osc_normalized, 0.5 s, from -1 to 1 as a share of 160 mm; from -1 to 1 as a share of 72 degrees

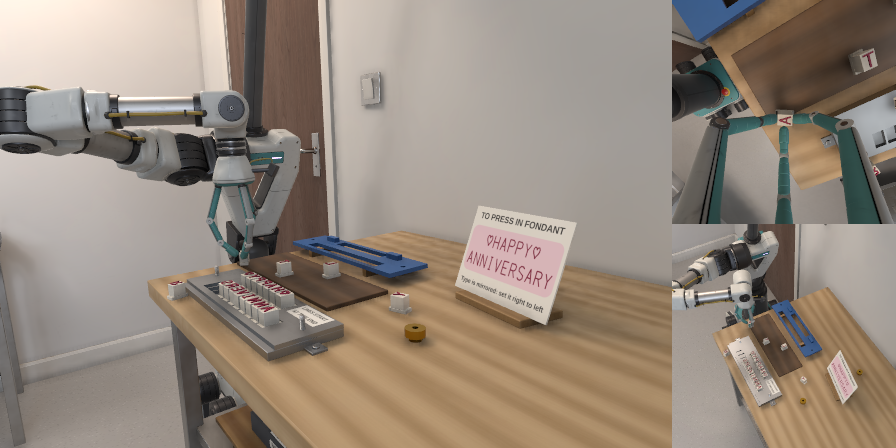R 374 -171 34, 0 0 -100, 58 -82 0, 17, tips 0 -17 198, 15 11 199, -8 5 197. Camera 1302 -502 268, -84 52 -19, 53 85 -4

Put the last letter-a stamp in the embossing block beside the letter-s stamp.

[0.166, -0.102, 0.269, 0.018, -0.021, -0.138, 0.77, 0.000, -0.053, 0.020, 0.054, 0.034, 0.024, -0.059, 0.029, 0.020]
